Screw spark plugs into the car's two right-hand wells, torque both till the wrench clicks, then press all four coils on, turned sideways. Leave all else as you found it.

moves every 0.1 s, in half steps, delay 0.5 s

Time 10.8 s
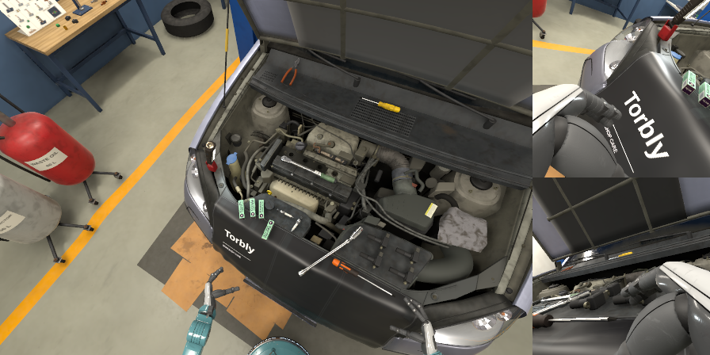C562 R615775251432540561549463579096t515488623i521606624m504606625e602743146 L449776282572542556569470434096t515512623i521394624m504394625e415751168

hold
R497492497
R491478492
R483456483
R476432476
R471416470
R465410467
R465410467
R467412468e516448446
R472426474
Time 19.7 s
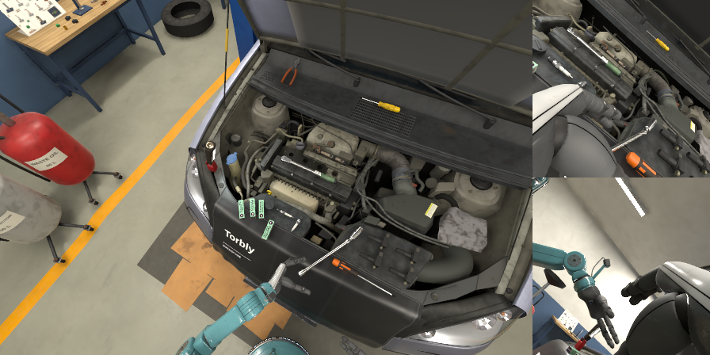C562 R558747227435549558459413528096t515488623i521606624m504606625e603735125 L528740280596529494502473404096t515512623i521394624m504394625e427751218

L504514483518522542500e510412569
L489520496518518542500e506410561
L475522511518512542500e504408553
L463520524518506542500e501410544
L452514534518502542500e502410536
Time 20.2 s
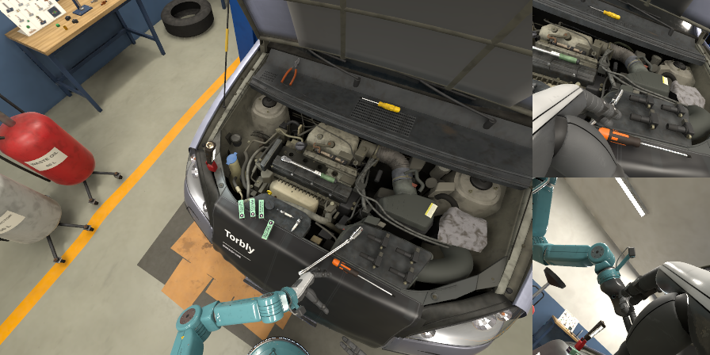C562 R558747227435549558459413528096t515488623i521606624m504606625e603735125 L543736267578556473478483404096t515512623i521394624m504394625e432735243

L446510539520498541500e498414528
L442506546517494538500e497418521
L438500551518492535500e496424514
L438494551515492532500e495428510
L442490546514490528500e494436505
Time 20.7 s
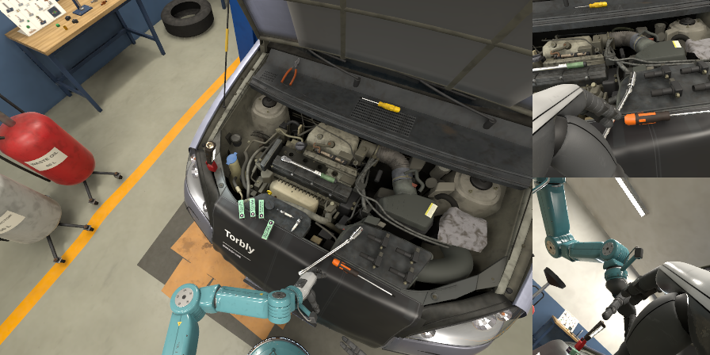C562 R558747227435549558459413528096t515488623i521606624m504606625e603735125 L536743269548585477473490404096t515512623i521394624m504394625e434711258

L445488543513490524500e494444502
L449486539511490522500e493452501
L455488531509490519500e494462500
L466488525506492513500e496468498
L475490517505494509500e496478498
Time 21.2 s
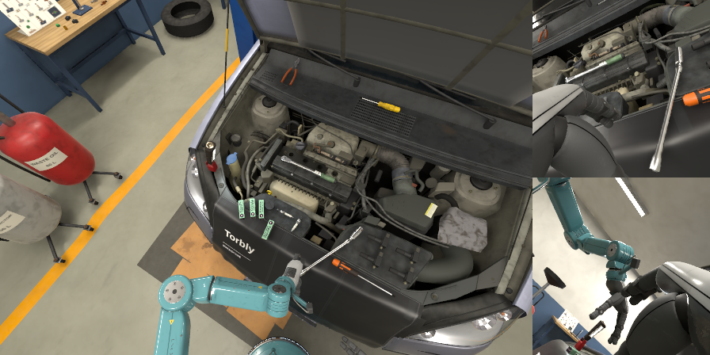C562 R558747227435549558459413528096t515488623i521606624m504606625e603735125 L519744282519598493481497402096t515512623i521394624m504394625e432691263

L485494510e499486498
L494496505503500503500e502492499
hold
hold
hold
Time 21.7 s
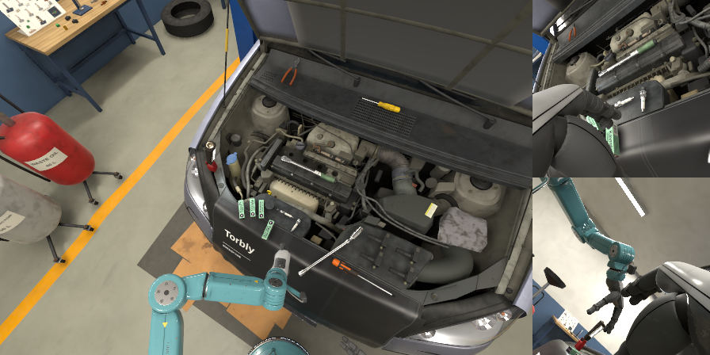C562 R558747227435549558459413528096t515488623i521606624m504606625e603735125 L507741291503600502489503401096t515512623i521394624m504394625e431679263

hold
B502503498
B507510494
B513519488
B519527483
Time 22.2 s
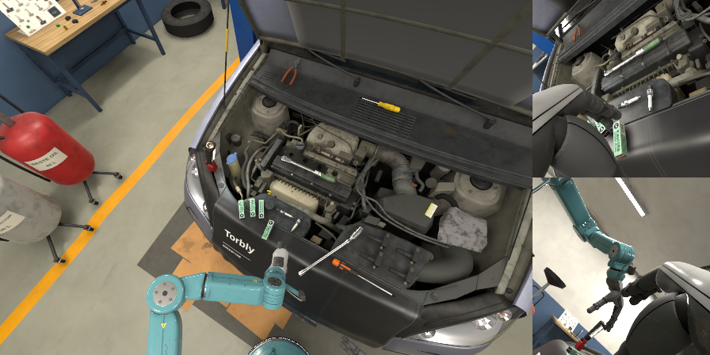C562 R558747227435549558459413528096t515488623i521606624m504606625e602735125 L506740292501600504490504401096t515512623i521394624m504394625e430677262

B525535478
B530542474
B533547471
B536550469
B538553467
B539554466
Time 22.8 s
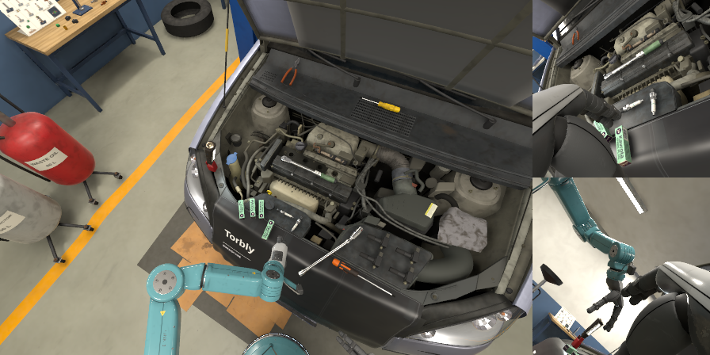C562 R555747231437549560460413529096t515488623i521606624m504606625e596735128 L504740298501600504486504401096t515512623i521394624m504394625e428677271

B539553466
B537551467
B534547470
B531543473
B526537477
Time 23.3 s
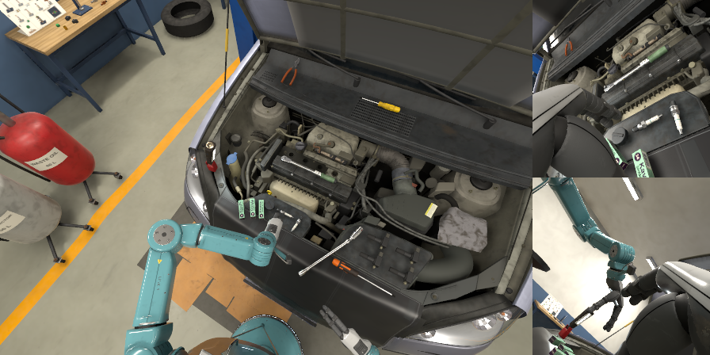C562 R543747250444549567464413533096t515488623i521606624m504606625e572735143 L501740322502600504475504403096t515512623i521394624m504394625e422677304

B521530481
B515522486
B509513491
hold
hold
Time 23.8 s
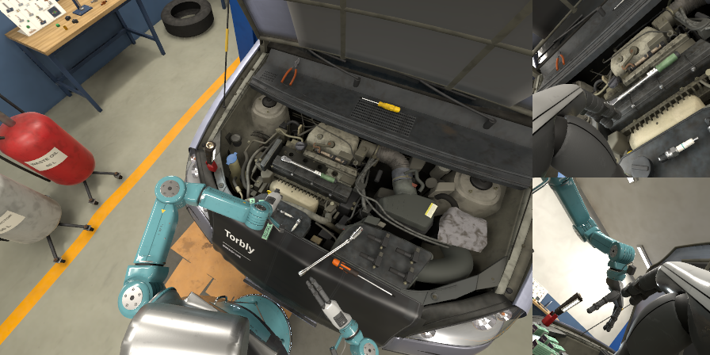C562 R533747271453549573468413537096t515488623i521606624m504606625e550735161 L500740347502600503464504407096t515512623i521394624m504394625e420677338

hold
hold
hold
hold
hold
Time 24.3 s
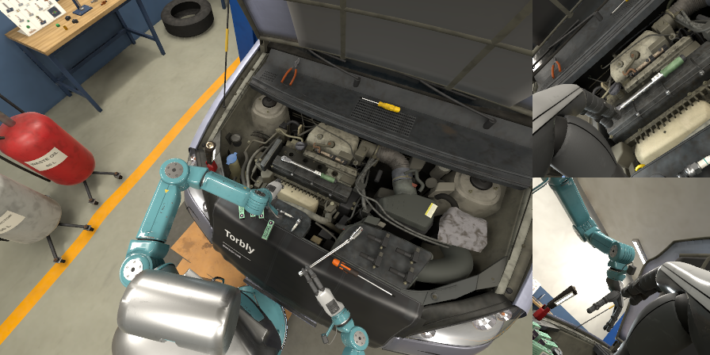C562 R530747279456549575470413539096t515488623i521606624m504606625e542735168 L501740357502600503460504409096t515512623i521394624m504394625e420677352

R500502500e493506501 L500502500
R500512500e464540510 L500512500e494550505
R501528502e436576521 L500530500e491602508
R501544502e429592531 L498548501e492630507
R500552503e434586534 L500554503e496632501
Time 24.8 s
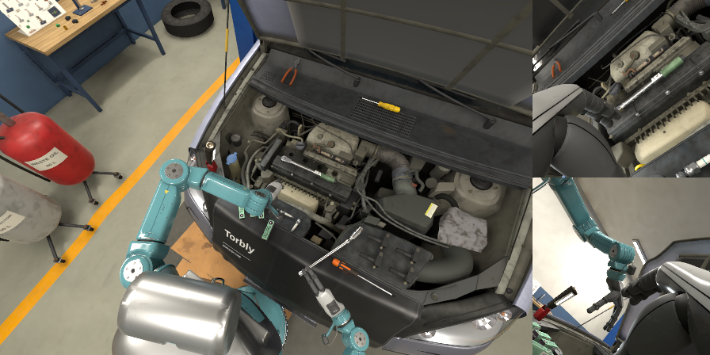C562 R531747278456549575470413539096t515488623i521606624m504606625e542735168 L501740356502600503460504409096t515512623i521394624m504394625e420677351

R500552500e447574530 L501552502e500620497
R500546500e461562526 L500546500500500500500e503606495
R500540500e470556521 L500540500e506598495
R500534500e475554520 L500534500e509598492
R499522498e476548518 L499522498e512592489
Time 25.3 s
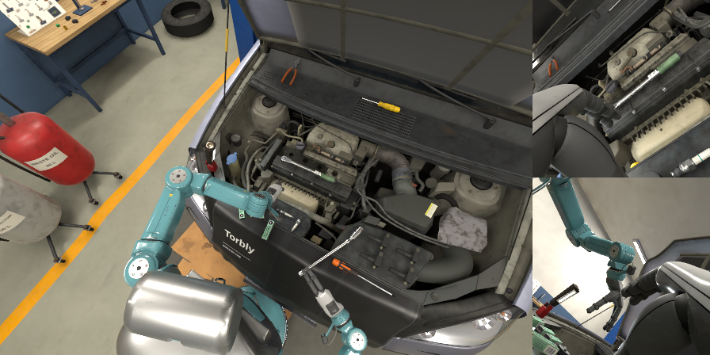C562 R531753278456549575470413539096t515488623i521606624m504606625e531748172 L501746356502600503460504409096t515512623i521394624m504394625e419694352

Re482528516 Le512564487
hold
hold
R500502500
hold
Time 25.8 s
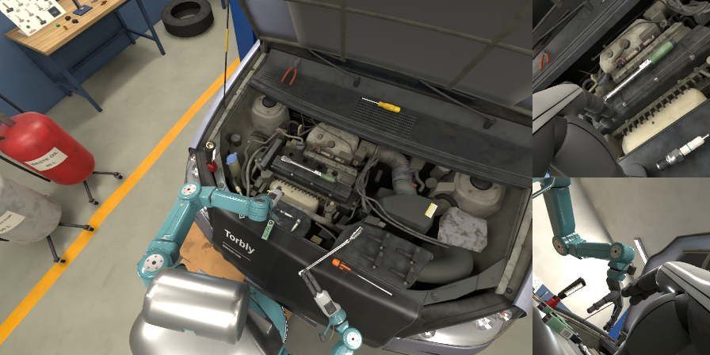C562 R531765278456549575470413539096t515488623i521606624m504606625e520765178 L501757356502600503460504409096t515512623i521394624m504394625e420723351

hold
Ri498500500m500487500
Ri496500500m500461491
Ri495500500m501444468
Rm502455454
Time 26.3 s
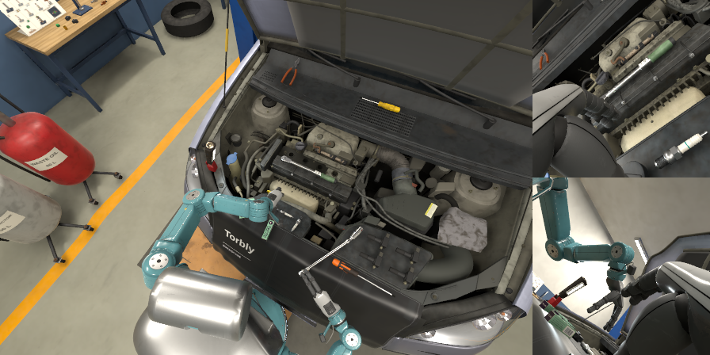C562 R531765278456549575470413539096t515488623i521606624m504606625e518768180 L501758356502600503460504409096t515512623i521394624m504394625e421731349

Ri498500500m502478461
hold
hold
Rm500500498
hold
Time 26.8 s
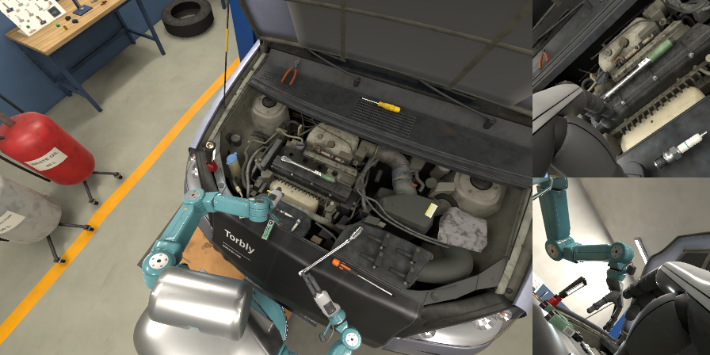C562 R531766278456549575470413539082t515488623i517606624m504565614e518768180 L501758356502600503460504409096t515512623i521394624m504394625e421731350

Li499500500m500513500
Li497500500m500539491
Li495500500m501556468
Li495500500m502545454
Lm502522461
hold
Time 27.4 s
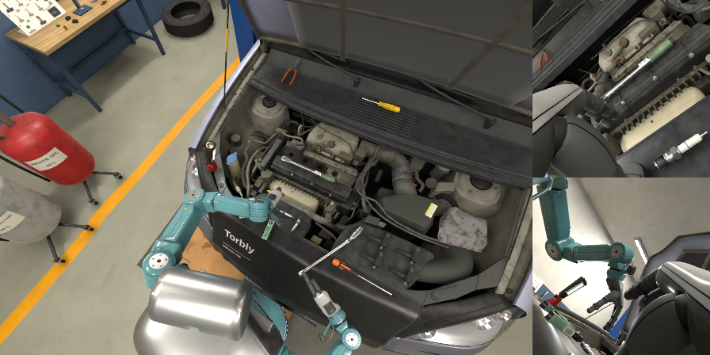C562 R531766278456549575470413539072t515488623i516606624m506544575e518768180 L501758356502600503460504409096t515512623i521394624m504394625e421731350

Lm500501493
Lm500500498
hold
hold
hold
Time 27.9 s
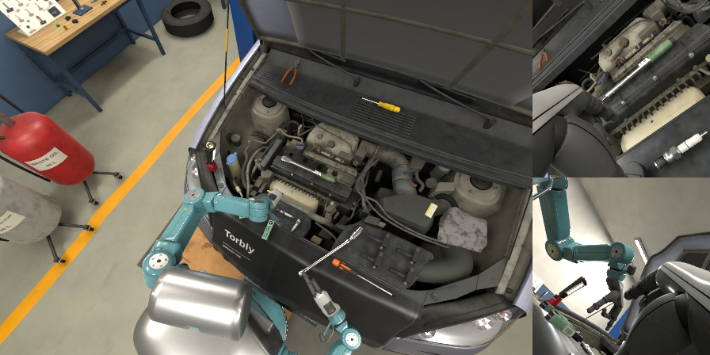C562 R531766278456549575470413539072t515488623i516606624m506544575e518768180 L501758356502600503460504409072t515512623i515395624m506455581e421731350

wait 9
L501506502t500496501i500509502
L501514502500502500500t500491502i500515502
L503524503498504501500t500489501i500516497
L505532506498506501500t500488499i500511492
L507538505498506501500t500490496i500510485
L507542505498508501500t500490490i501510486
L507542505497508503500t500488484i501510491
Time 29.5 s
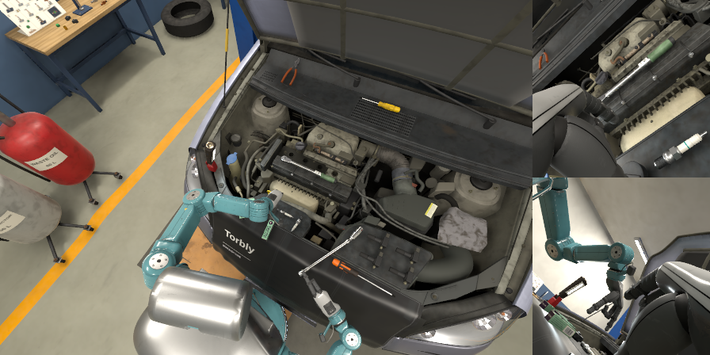C562 R531766278456549575470413539072t515488623i516606624m506544575e518768180 L501759356502600503459504409067t515510624i515400625m506456575e421731349

L504540505497506503500t500490486i501510497
L504536502t501489491i501506499
L503536503500502500500t501490497i501505500
L501534502t500498499i501504499m500500499
L500530500t500494498i502511496m500500497
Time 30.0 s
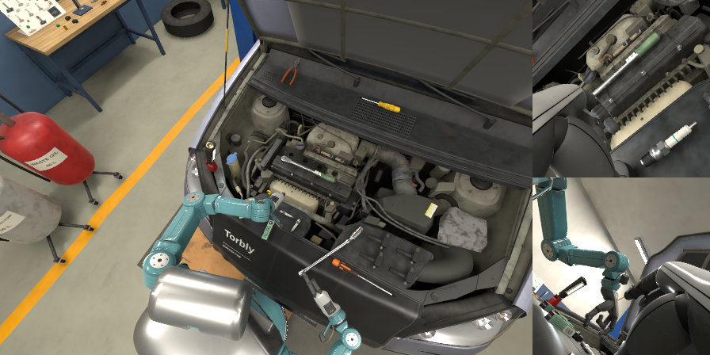C562 R531766278456549575470413539072t515488623i516606624m506544575e518768180 L502768357501600501454502411036t516491618i516423609m506456575e419734348

L500522500t500499500i499500500m500501500
L500516500t501498500i499497501m500500501
Lt501499501
L500502500
hold
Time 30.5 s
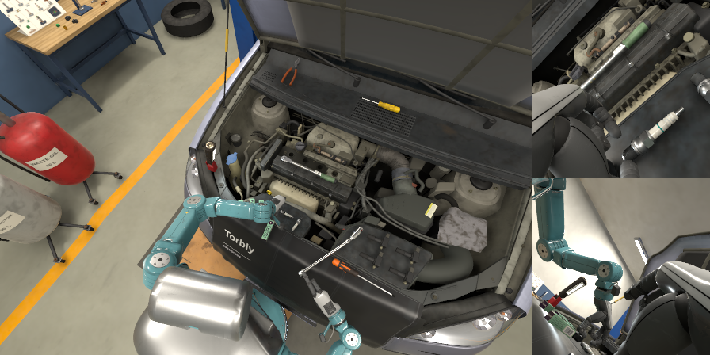C562 R531766278456549575470413539072t515488623i516606624m506544575e518768180 L503778358500600500452500412018t516478606i518433607m506456574e419738346

hold
hold
hold
L500502500
hold
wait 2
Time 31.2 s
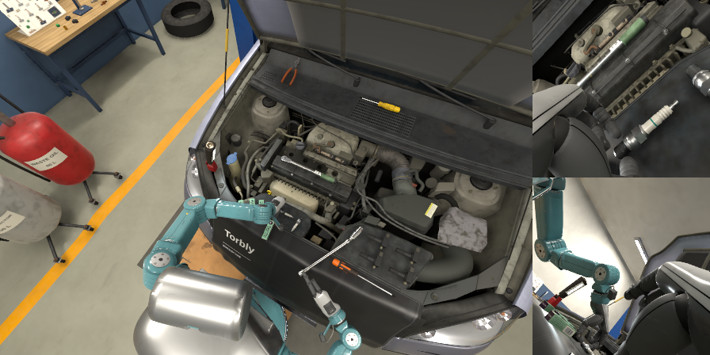C562 R531766278456549575470413539072t515488623i516606624m506544575e518768180 L503781358500600500452500412015t517474607i517432607m506456574e418740345

hold
hold
Lt500495500i500505500
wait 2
Li500505500
Lt500499500
Lt500498500i500505500
Lt500497500i500505500
Lt500497500i501505500
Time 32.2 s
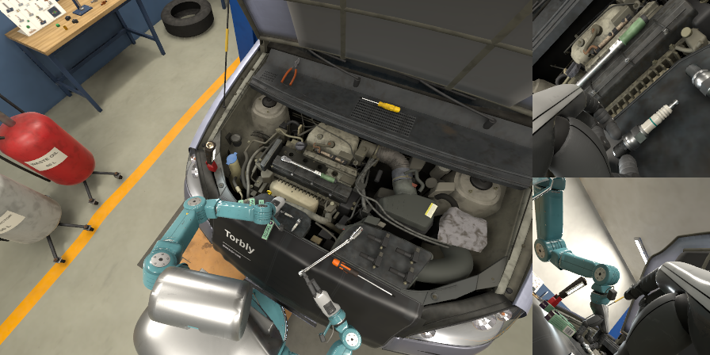C562 R531766278456549575470413539072t515488623i516606624m506544575e518768180 L503781358500600500452500412010t517471607i517435608m506456574e418740345

Lt500497500i500505500
Lt500501499i500501499
L500502500t501498498i501503498m500500498
Lt501495496i501506496m500500497
Lt501493497m500500497
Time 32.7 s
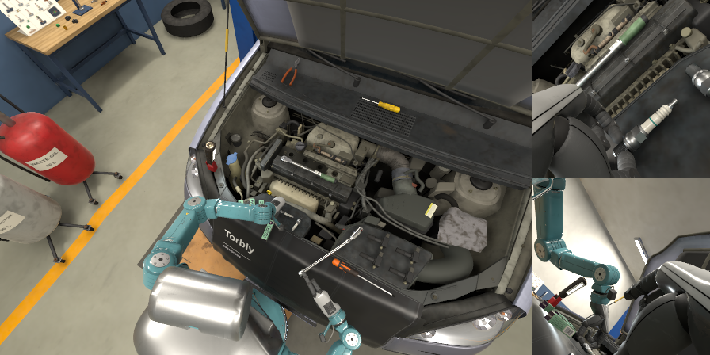C562 R531766278456549575470413539072t515488623i516606624m506544575e518768180 L503781358500600500452500412004t517468607i518441608m506456574e418740345

Li501507497m500500497
L500502500t500493496m500500497
Lm500500497
Li502508496m500500497
hold
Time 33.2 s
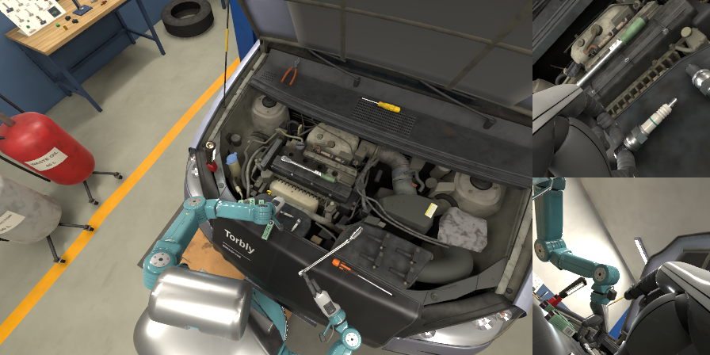C562 R531766278456549575470413539072t515488623i516606624m506544575e518768180 L503781358500600500452500412002t518467606i519443608m506456573e418740345

Lt501493497m500500497
hold
Lm500500497
R500502503t500505501i500495501 L500500500
R498508504t500511501i500489501 L500496500
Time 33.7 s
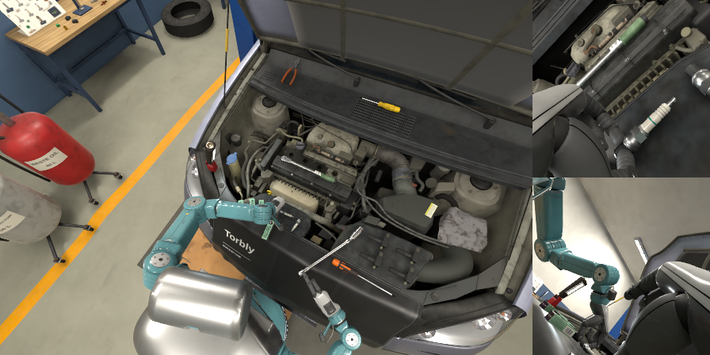C562 R531766278456549575470413539072t515488623i516606624m506544575e518768180 L503781358500600500452500412001t518466606i519443608m506456568e418740345

R497518508498500501500t500512501i500488501 L502490499m500499499
R496526514t500513500i500487500 L500484500
R495532518498502501500t500512500i500487500 L500480500
R496536520t500513500i500487500 L500478500
R493536519496500501500t500513500i500488500 L500478500
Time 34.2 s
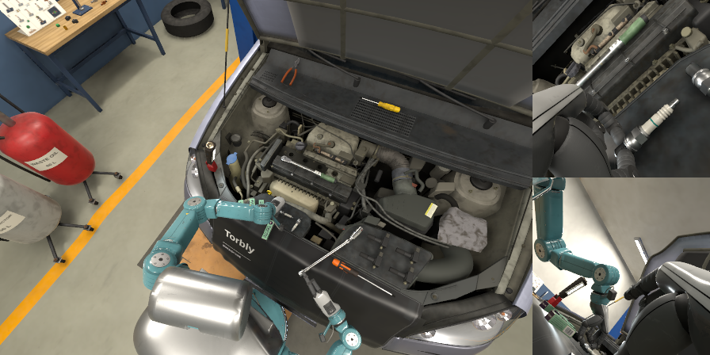C562 R530766278456549575470413539070t515489623i516604624m506544575e518768180 L503781358500600500452500412001t518466607i520444608m506456564e418740345

R493534519t500510500i500495500 L500478500
R491528524t500503500i500496500 L500478500
R489524523500502500500t500502500 L500478500
R487520525i500497500 L502478499
R487516522t501514498i501485498m500500497 L502480499
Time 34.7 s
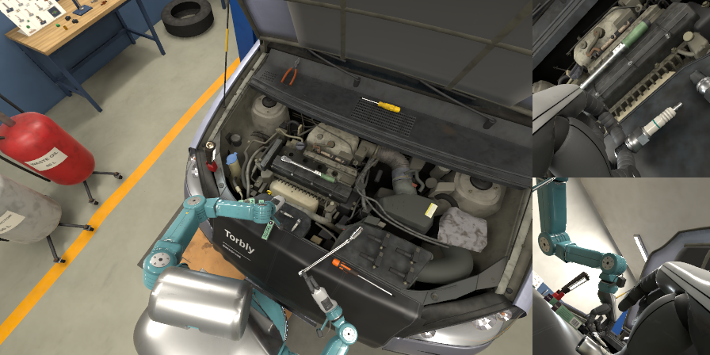C562 R529773282456549575471413540039t515509624i516582625m506544575e517770184 L503777358500600500452500412002t518466607i520444608m506455563e418738346

R489514521t500502500i500498500m500500499 L500484500
R492510515i499503500 L500488500
R495504510m500500502
Rm500500501
hold
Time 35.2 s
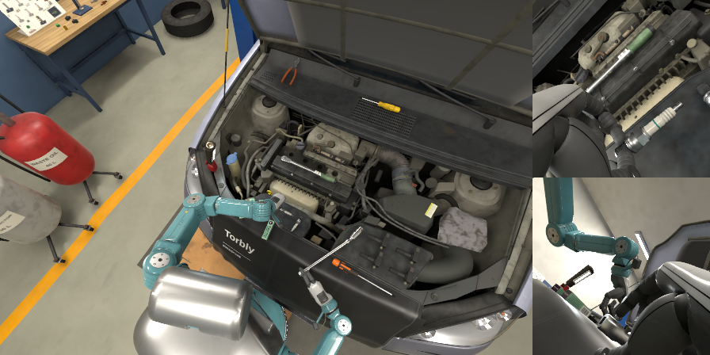C562 R527780288456550575472413541026t515518624i516575625m506544575e515772189 L503772358500600500452500412002t518466607i520444608m506455563e419736347

Rt500499500
hold
Rt500506500i500496500 L500498500
Rt500505500
Rt500505500i500496500
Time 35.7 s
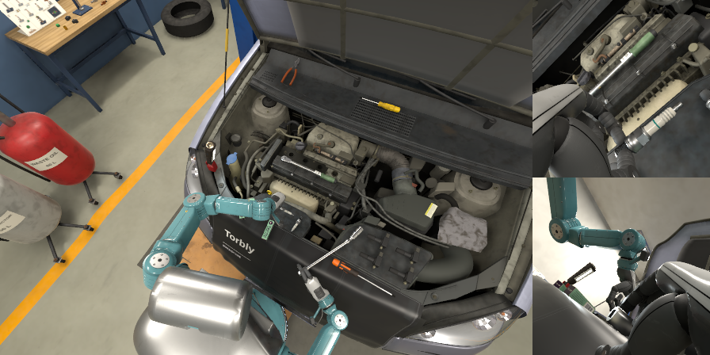C562 R525782291456550575472413541024t515520624i515574625m506544574e514773191 L503769358500600500452500412002t518466607i520444608m506455563e420735348

Rt500504500i500496500
Rt500504500i500496500
Rt500504500i500496500
Rt500504500i500496500
Rt500504500i500496500
Rt500504500i500496500
Rt500504500i500496500
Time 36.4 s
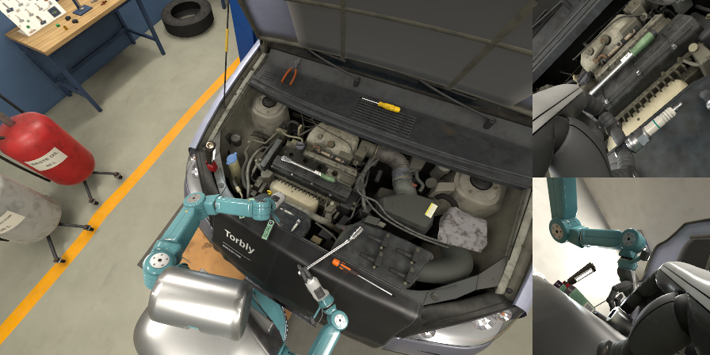C562 R525782291456550575472413541015t515526624i515569625m506544574e514773191 L503769358500600500452500412002t518466607i520444608m506455563e420735348

Rt499504500i500496500
Rt499504500i500496500
Rt500505500i501496500
Rt500505500i500495500
Rt500505500i500495500
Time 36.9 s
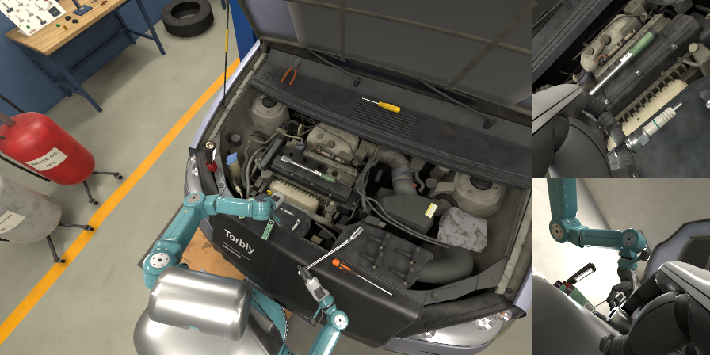C562 R525782291456550575472413541006t516532624i515563625m506544574e514773191 L503769358500600500452500412002t518466607i520444608m506455563e420735348

Rt500505500i500501500
Rt501508497i502491497
Rt503523490i505476489m500500497
Rt505535480i508464479
Rt505537477i508465477m500500497
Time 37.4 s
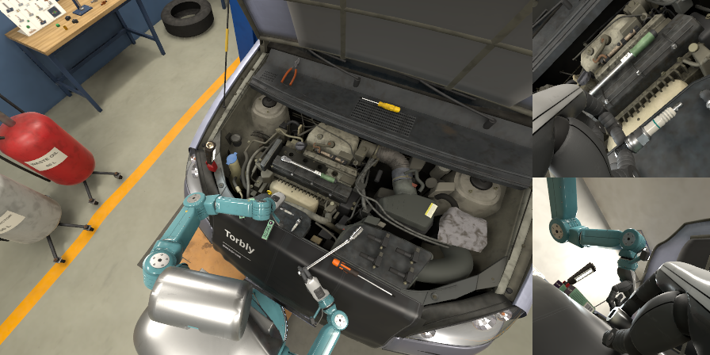C562 R525782291456550575472413541000t515539625i516558626m506544574e514773191 L503769358500600500452500412002t518466607i520444608m506455563e420735348

Ri507468480m500500497
R499500498m500500497
Rm500500497
Rt506534479m500500497 Lt502493497
Rm500500497
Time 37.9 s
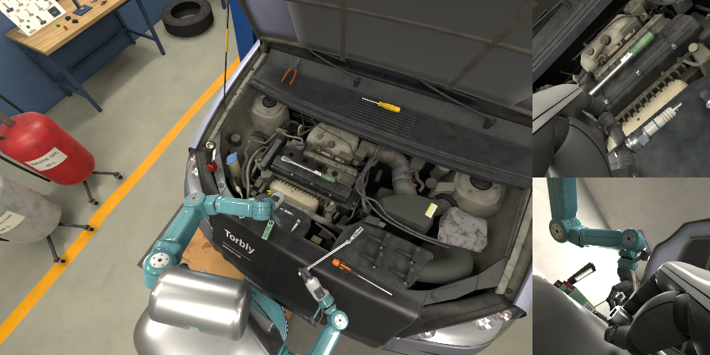C562 R525782291456550575472413541000t516543623i517552623m506544570e514773191 L503769358500600500452500412002t518466607i520444608m506455563e420735348

R500490500497500503500m500500497 L498496501
R501474502495500507500 L493490504
R504448502491498514500m500501498 L488478508
R507420505487500522500 L481466511
R512400508483500529500 L476456515
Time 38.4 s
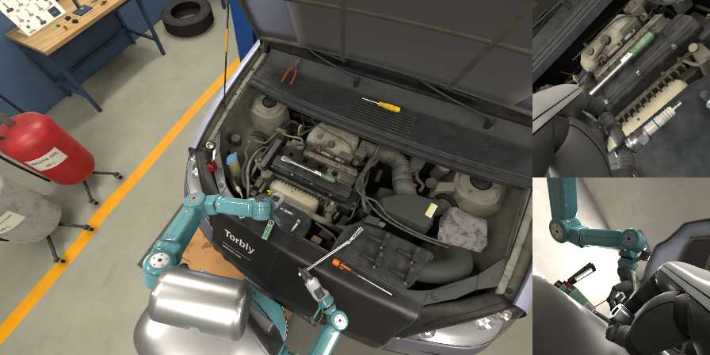C562 R525782291456550575472413541000t515544622i517552624m506544566e514773191 L503769358500600500452500412002t518466607i520444608m506455563e420735348

R518392511481500533500 L473454515e479472516
R523390514481500536500 L473452515
R530390519481500536500 L473452515
R537392524481500536500 L478454514499500496500
R544396526481500536500 L484464512496500493500
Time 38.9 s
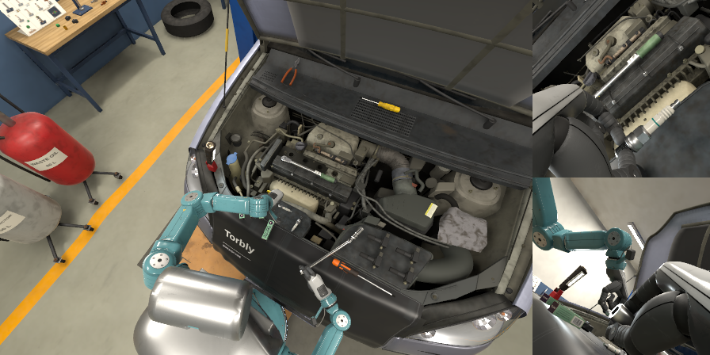C562 R526769292450550570483414549000t516544622i517552624m506545563e518772189 L500763360500600501452500412002t519466607i520444608m506455563e418734349

R550402530481500536500 L492474507492498485500
R556406533478500535500 L500484500490496479500
R563412538478500535500 L506494498488496474500
R568418541481502536500 L507498496488496471500
R572424546481502536500 L507498496488496471500
